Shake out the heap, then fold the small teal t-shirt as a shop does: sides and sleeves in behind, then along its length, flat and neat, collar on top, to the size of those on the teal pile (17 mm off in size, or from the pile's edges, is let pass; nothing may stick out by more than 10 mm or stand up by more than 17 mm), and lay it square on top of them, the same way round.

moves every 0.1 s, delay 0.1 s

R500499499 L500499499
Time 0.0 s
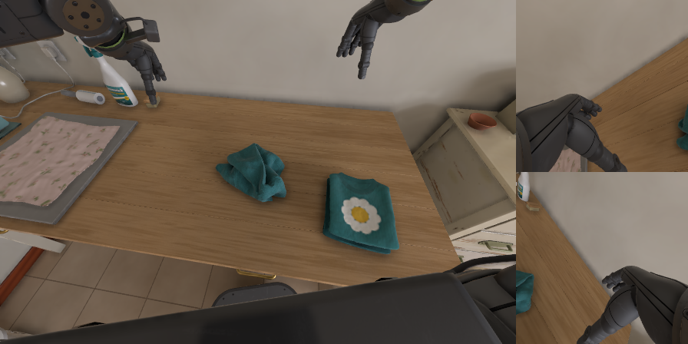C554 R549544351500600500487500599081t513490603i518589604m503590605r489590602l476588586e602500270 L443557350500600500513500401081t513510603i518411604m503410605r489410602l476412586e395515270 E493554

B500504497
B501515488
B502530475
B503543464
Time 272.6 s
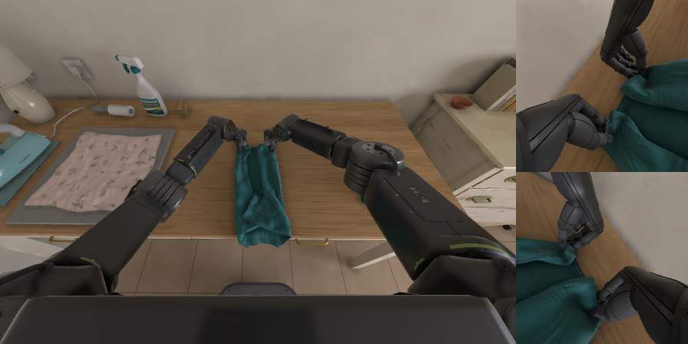C554 R513647387500600500457500590000t512529606i519543606m503541607r489538602l476541592e560578306 L483647387500600500456500410002t512471606i518456606m503456608r490461602l476460592e445594298 E500554

Rt505537480i496479489m502488493 Lt505463480i497522489m501514492
Rt506539478i496477488m502487493 Lt506460477i496523488m501516492
Rt506538478
Lm500516491
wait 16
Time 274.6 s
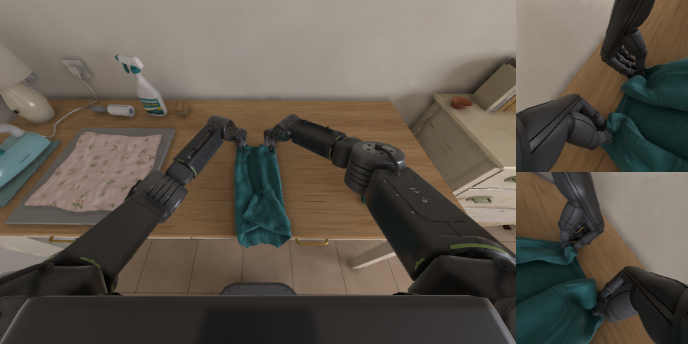C554 R513647387500600500457500590000t511531605i518542606m502541606r489538602l476540591e560578306 L483647387500600500457500410000t512469605i519457606m504455608r490462602l476460592e445594298 E500554

R501498499 L499499498
R501494498 L499494498
R501488497 L499489497
R500483496501500500500 L500483496501500500500
R500479495503500500500 L500479494504500500500
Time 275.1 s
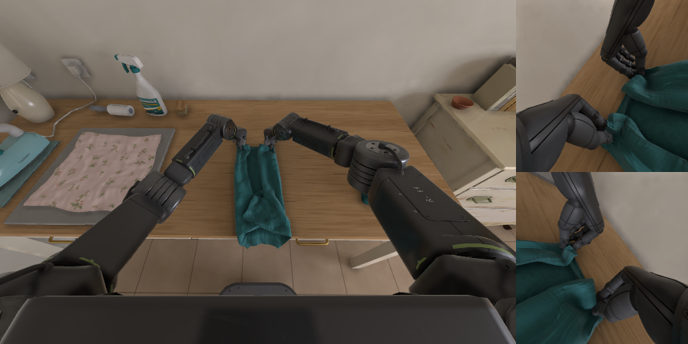C555 R513646386500600500457500590000t511531605i518542606m502540606r489538602l476540591e562577305 L483646386500600499456499410000t512469605i519457606m504455608r490462602l476460592e444594297 E500554

R500478493505500500500 L500478493505500500500
R500479492506500500500 L500479493506500500500
R500480492506500500500 L500480493506500500500
R500482493505500500500 L500483493506501500500
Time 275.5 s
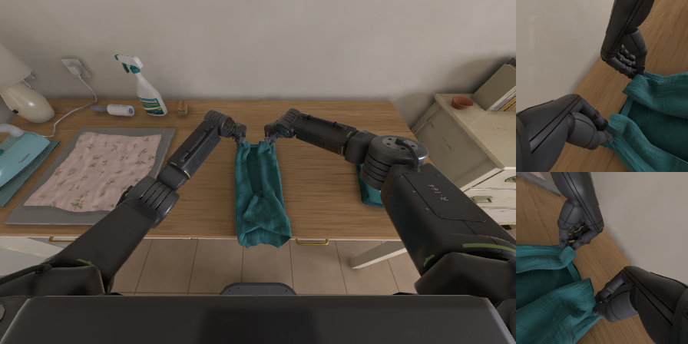C555 R513638385500600505457495590000t511531605i518542606m502540606r489538602l476540591e568574306 L483638385500600505457504410000t512469605i519457606m504455608r490462602l476460592e440596295 E500554

R500486493504500500500 L499486493
R500491495503500500500 L500491495503500500500
hold
R500498498
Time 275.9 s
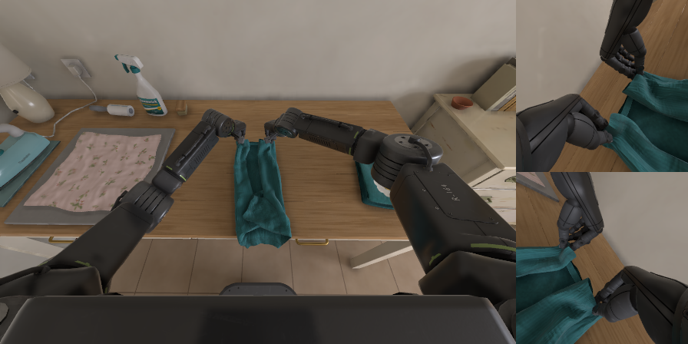C555 R513634383500600510457491590000t511531605i518542606m502540606r489538602l476540591e573573305 L483634383500600510456509410000t512469605i519457606m504455608r490462602l476460592e436598293 E500554

hold
hold
hold
hold
R500500499
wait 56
R500495497501500500500 L500495497501500500500
R500491495502500500500 L499491495502500500500
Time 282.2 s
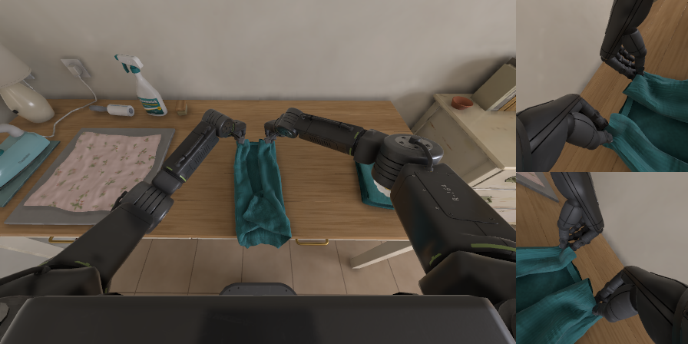C555 R513634383500599510457491590000t511532605i518542606m502540606r489538602l476540591e573573305 L483634383500599510457509410000t512469605i519457606m504455608r490462602l476460592e436599293 E500554

R501487493503500500500 L499487492503500500500
R501484491504500500500e511493499 L499484490504500500500
R501482489504499500500 L500483489504500500500
R501481488505499500500 L499481488505500500500i496523488
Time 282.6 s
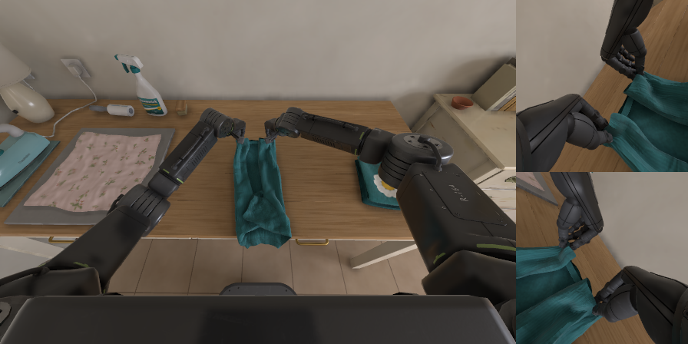C555 R513630381500599514457488589000t511532605i518542606m502540606r489538602l476540591e576572304 L483630381500599514457512411000t512469605i519457606m504455608r490462602l476460592e434600291 E500554

R501481486505499500500 L500480486505500500500
R501480484506499501500 L499479484506500500500
R501479482506500501500 L500479482506500500500
R501478481507500500500 L500479481507500500500
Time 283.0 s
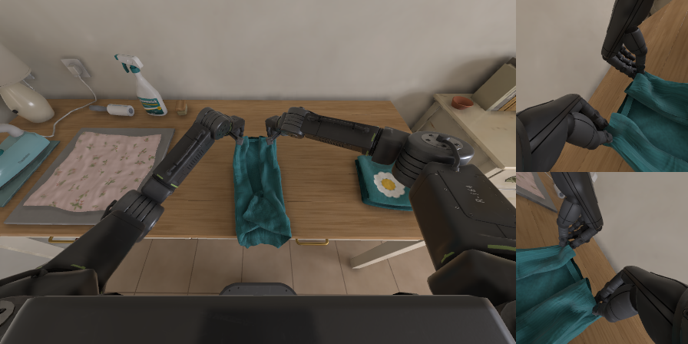C555 R513624377500598520456482588000t511532605i518543606m502540606r489538602l476540591e582569303 L483623377500598520457518412000t512469605i518457606m504455608r490462602l476460592e430601289 E500554

R502478480507500500500 L500479479507499500500
R502479478508499500500 L500480478507499500500
R502481476508499500500 L500481476507499500500
R502483476508499500500 L500483476508500500500
